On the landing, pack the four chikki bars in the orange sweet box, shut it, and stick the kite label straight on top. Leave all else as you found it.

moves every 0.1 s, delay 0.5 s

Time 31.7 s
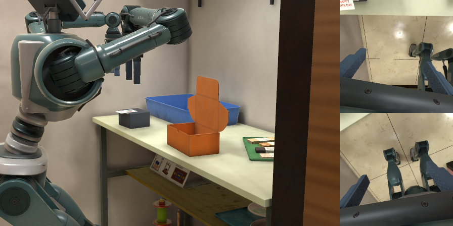C510 R468552668500600500529500404110e501504601 L443556763500600499528499404110e367504758

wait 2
L502500502499501499500
L505500504497502497500
L509500506495504495500e501516508
L513500509493506493500e503523511
L516501511492508491500e506526512
L519502512490509489500e510530513
L523502512489511488500e514533514
L528503512489513487500e519535514
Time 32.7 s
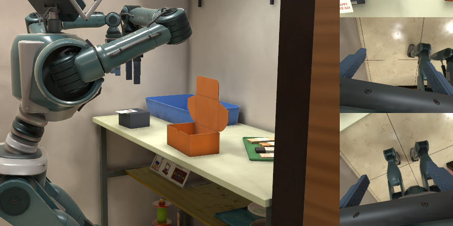C510 R467552668500600500529500404110e501504601 L445556765504600495525494403110e368508759

L532504510490515485500e525535514
L536504507490517484500
L541503504490519483500
L545503499491520483500e544528508
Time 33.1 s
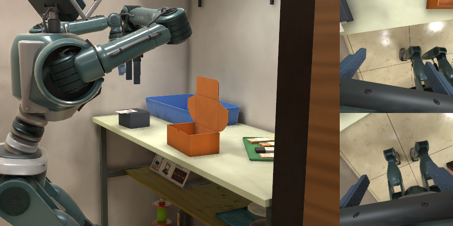C510 R467552668500600500529500404110e501504601 L452556769516597481512479403110e370517763

L548501494492521482500e547520504
L549496489494521482500e549516500
L550494484495521482500e552510497
L549491480496521483500e552504493
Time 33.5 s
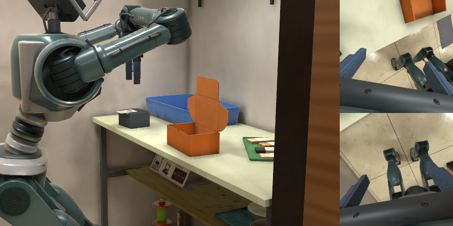C510 R467552668500600500529500404110e501504601 L469558773531584457477463410110e386537770

L547488476498520483500e552498491
L543486474500519484500e547494488
L539484473500518486500e544489485
L534483473501516487500e540487485
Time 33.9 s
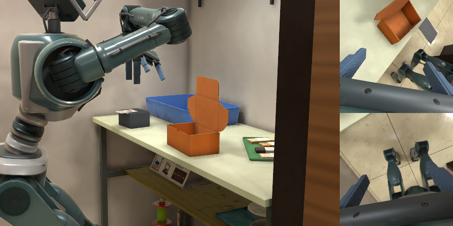C510 R467552668500600500529500404110e501504601 L491557768535569437440465428110e408544770

L528483474501514488500e531488485
L522485478501512490500e526487486
L518487482502509492500
L514490485502507494500
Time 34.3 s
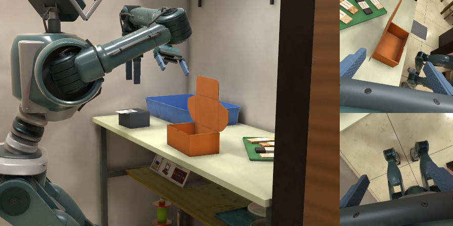C510 R467552668500600500529500404110e501504601 L510551757529560426415481451110e430541765

L508493490501505496500
L504496495500502498500
hold
hold
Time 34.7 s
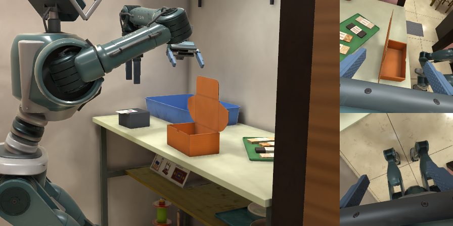C510 R468552668500600500529500404110e501504601 L520544747524558422406496467110e443535758

hold
R499500500
R497500501501501502500
R494501503502501504500
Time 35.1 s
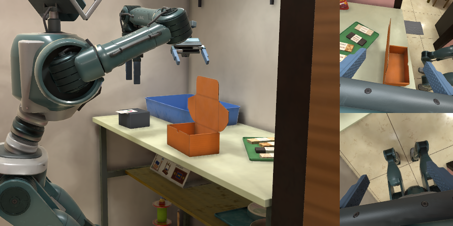C510 R467552668500600500529500404110e501504601 L522542744523557421404500472110e446534756

R491501505503502507500
R488501506504503509500e503505496
R485499508506504512500e503505494
R481498509507506514500e504508494
R479496511507507517500e505510494
R477492513508508519500e506512494
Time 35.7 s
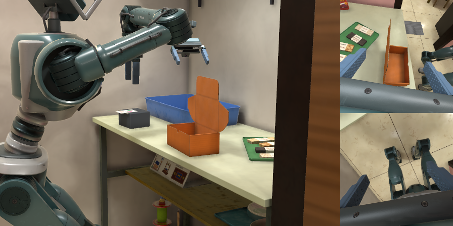C510 R466552669495600502528503404110e501506601 L522542744523557421404500472110e446534756

R476488515508509522500e506513493
R475484515508511524500e507516491
R477478516508513527500e507518490
R479473517508514529500e507519489
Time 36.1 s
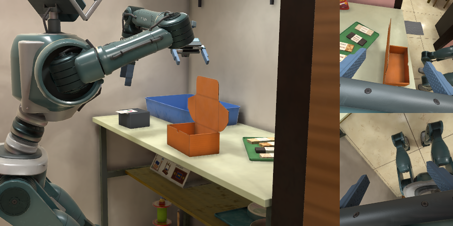C510 R458551673477597512518516403110e503509599 L522542744523557421404499472110e446534756

R483467518508515531500e506520489
R490462519507516534500e506522488
R498457519506517536500e505521488
R507454518505518538500e504522488
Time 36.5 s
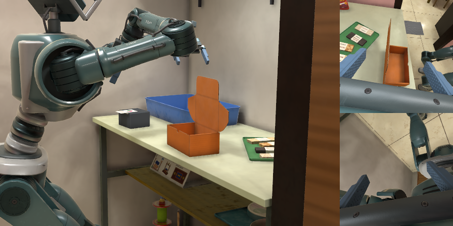C510 R448545680450581529495531405110e506515596 L522542744523557421404499472110e446534756

R517453516504519540500e504526485
R528453514503520541500e503527484
R536455510502519543500e502524484
R542459505501518544500
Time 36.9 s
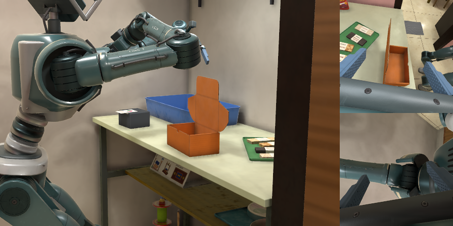C510 R442530688428546552457529414110e508524591 L522542744523557421404499472110e446534756

R546465499500517544500
R546473492500516544500
R545482487498515543500
R543494484495514542500e496518481
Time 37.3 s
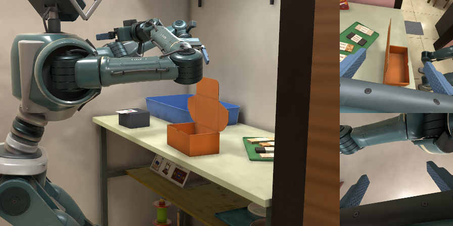C510 R451510694433498574426496433110e509534584 L522542744523557421404499472110e446534756

R542508484492513542500e495521483
R544523486489513542500e495518482
R550534489487514544500e495514486
R564545494486517551500e497511492
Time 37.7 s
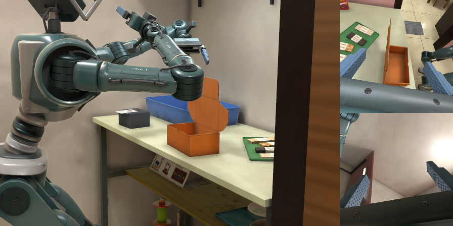C510 R471496693468464588431445453110e508542576 L522542744523557421404499472110e446534756

R582551500489521557500e499506503
R591552502494525558500e502500511
R587552499499527556500e503498516
R578553492501530552500e503498517
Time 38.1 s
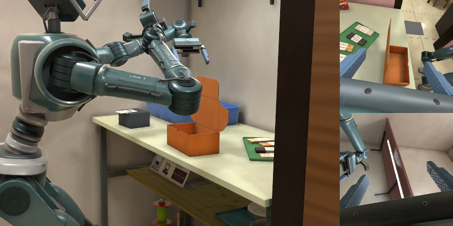C510 R487499686505467594465411470110e507549570 L522542744523557421404499472110e446534756

R567553486502532548500e503496517
R556552481504533544500e503495516
R546551476504534540500e502496515
R535548474504534537500e501498514
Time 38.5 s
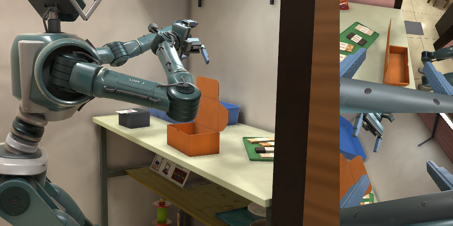C510 R525524685551509586547414481110e506551572 L522542744523557421404499472110e446534756

R526544473503534534500e501497514
R518541472502533530500e501497513
R511536473501532526500e501496512
R506531474500531523500e501495512
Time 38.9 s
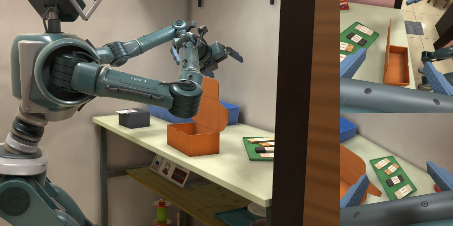C510 R550544679565544562576457451110e507550577 L522542744523557421404500472110e446534756

R502526476500529520500e501496511
R500523478499526518500e500497509
R497519481499523516500e500499510
R496515483498521513500e500498508
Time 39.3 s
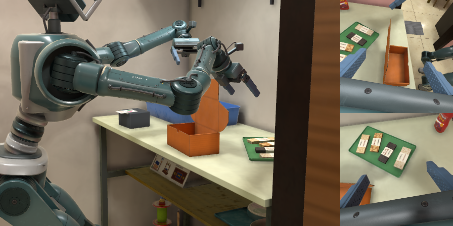C510 R562564667558575532553496415110e508550583 L522542744523557421404499472110e446534756

R495512486498518510500e500498505
R496509489498515508500
R496507491498512507500
R497505493499509505500
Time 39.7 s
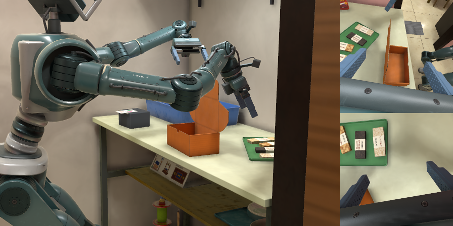C510 R563578655538592508506506400110e508548588 L522542744523557421404499472110e446534756

R498503495499506503500
R499502498
hold
R500500500
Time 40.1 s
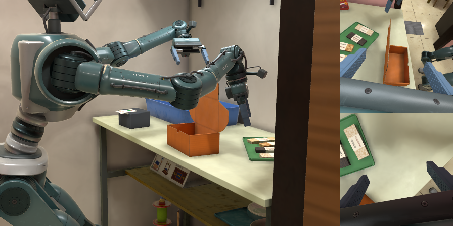C510 R561582649524597497479502402110e508548590 L522542744523557421404499472110e446534756

hold
hold
B502500501
B510502505
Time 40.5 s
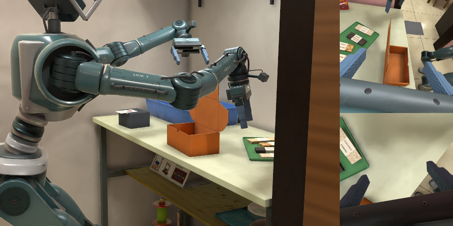C510 R560584647520598494472500404110e508548591 L522542744523557421404499472110e446534756

B523505510
B535508516
B546510521
B553511525
B558513527
B561514528
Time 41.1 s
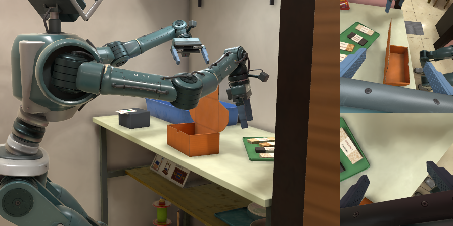C510 R563583650521598495473500404110e513548595 L523542746524557422404500471110e448534759

B561513528
B557512527
B551512525
B544510521
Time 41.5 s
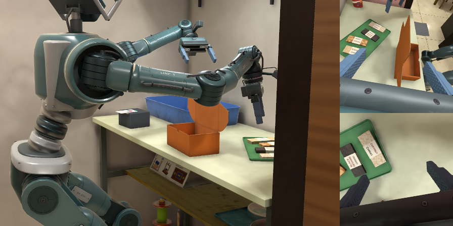C510 R580584671521598496479500402110e535548614 L535542765529557423407500464110e459534773

B534507516
B522504510
B510502505
hold
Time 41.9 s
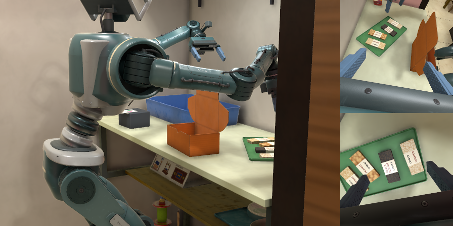C510 R600584699521598497488500401110e559548638 L547542789535557426410499457110e470534790

hold
hold
hold
hold
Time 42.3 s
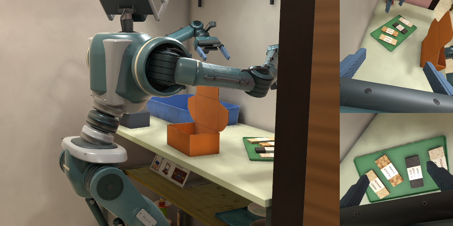C510 R609584714521598498492500400110e569548649 L552543801538557428412499453110e474534798

hold
R494505497500500500460
R488512494500500500460
R481519490500500500460
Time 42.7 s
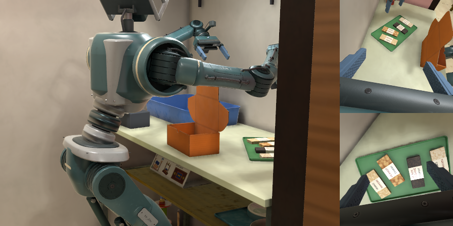C510 R608584714521598498492500400110e568548648 L551542801539557428412499453110e474534797

R475523487500500500464
R471526485
R471527485
R474525487
R478521489
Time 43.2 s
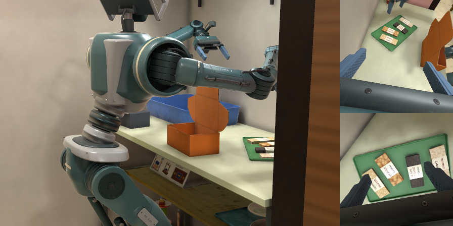C510 R605587713521598498492500400092e569553644 L552542801539557428412499453110e474534797

R485514492
R492508496
R497503498
hold
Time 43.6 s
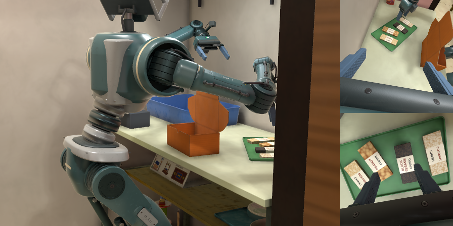C510 R593598706522598499492500400061e567563635 L552542801539557428412499453110e474534797

R499500500
hold
hold
hold
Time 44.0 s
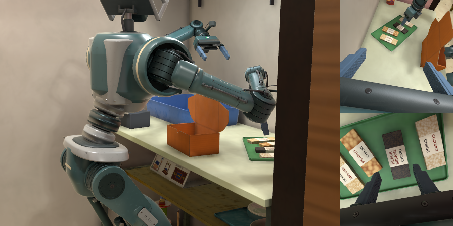C510 R587604704521598499492500400061e566566632 L552542801539557428412499453110e474534797

R507510499
R513519498500500501500e500501497
R515524497500499501500
R514524498
R509522499
R503517500
